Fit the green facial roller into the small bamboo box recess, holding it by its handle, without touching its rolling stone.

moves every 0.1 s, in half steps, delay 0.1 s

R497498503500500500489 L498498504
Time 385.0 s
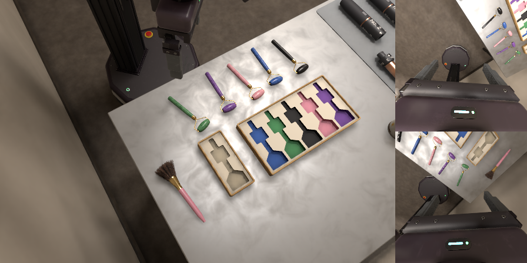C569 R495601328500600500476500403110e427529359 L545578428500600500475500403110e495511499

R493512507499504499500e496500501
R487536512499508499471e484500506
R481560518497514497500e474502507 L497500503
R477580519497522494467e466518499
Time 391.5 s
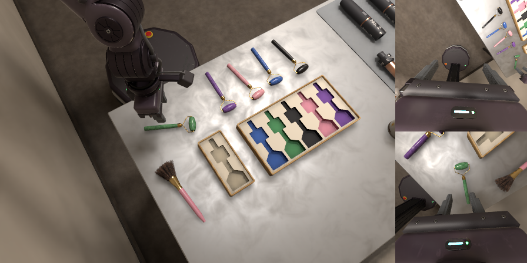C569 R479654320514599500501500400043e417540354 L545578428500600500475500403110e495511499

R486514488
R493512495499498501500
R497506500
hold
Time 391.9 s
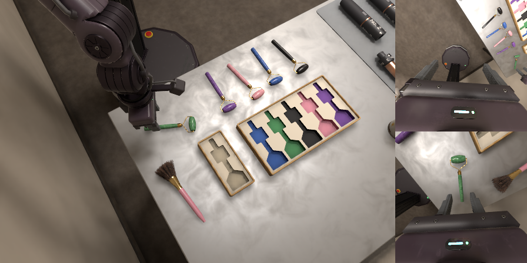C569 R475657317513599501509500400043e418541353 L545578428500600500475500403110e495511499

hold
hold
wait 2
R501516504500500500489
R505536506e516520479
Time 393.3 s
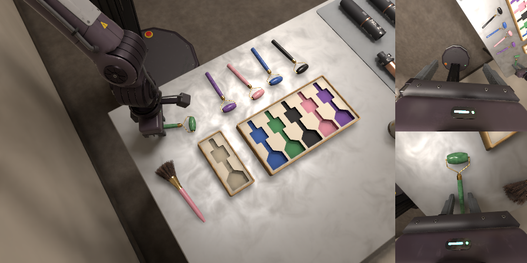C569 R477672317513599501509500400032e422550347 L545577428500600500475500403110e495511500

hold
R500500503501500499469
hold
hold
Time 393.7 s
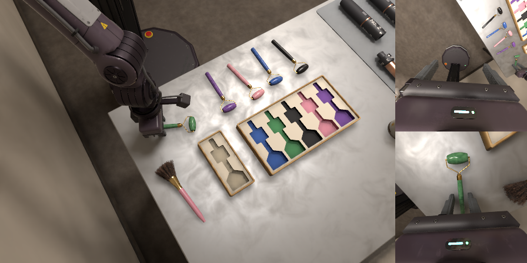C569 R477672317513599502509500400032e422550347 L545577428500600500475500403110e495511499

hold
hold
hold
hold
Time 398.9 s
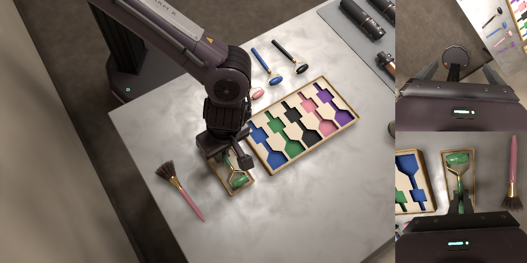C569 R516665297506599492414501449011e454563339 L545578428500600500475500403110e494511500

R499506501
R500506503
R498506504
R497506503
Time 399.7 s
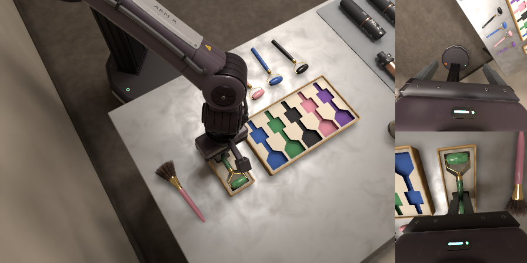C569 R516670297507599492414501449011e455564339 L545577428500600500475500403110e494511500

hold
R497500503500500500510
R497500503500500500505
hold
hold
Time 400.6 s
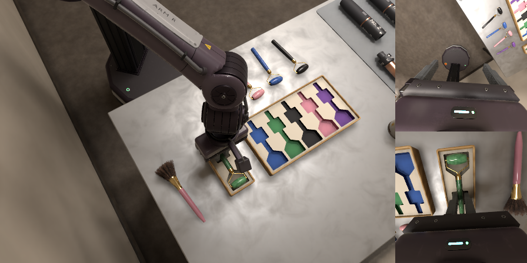C569 R516669297506599492414501449016e454564339 L545578428500600500475500403110e494511500

R492406512500500500540
R485408525500500500540
R482426530500500500540
R479454530500500503535
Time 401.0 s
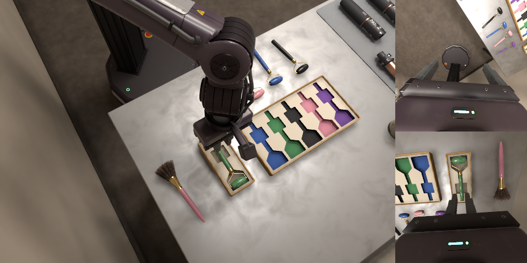C569 R515651298507599491414501449018e446559339 L545577428500600500475500403110e494511500

R483476526e487490504
R491490514e497492503
Re504494502
hold
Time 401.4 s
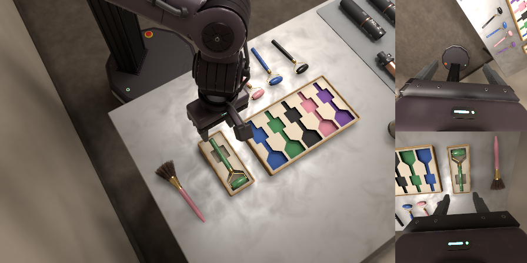C569 R512643304506599491414501449056e442558340 L545577428500600500475500403110e494511500

R497498503
hold
hold
hold
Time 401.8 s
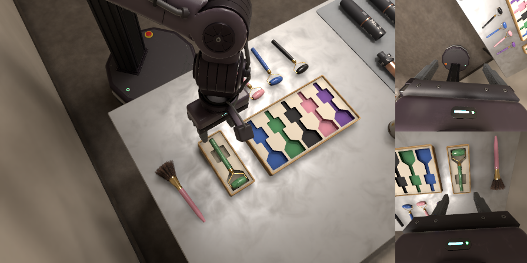C569 R512643303506599492414501449060e442558340 L545578428500600500475500403110e494511500

hold
hold
hold
hold
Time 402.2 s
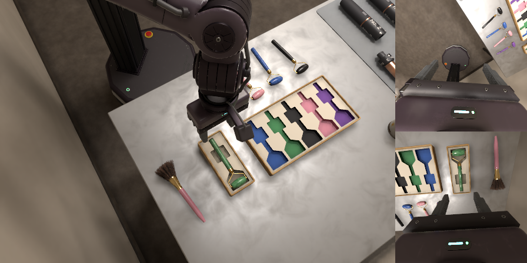C569 R512643303506599492414501449060e442558340 L545577428500600500475500403110e494511500

done
